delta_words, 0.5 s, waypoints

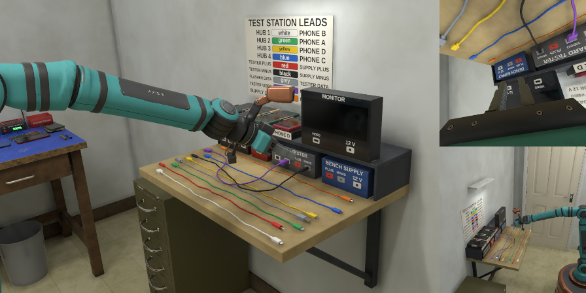R 158 403 1067, 81 55 20, -23 -1 97, 24. Camera 535, -2 33 94, 100 7 0

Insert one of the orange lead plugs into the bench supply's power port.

R right 24 down 3 near 27 cw 25
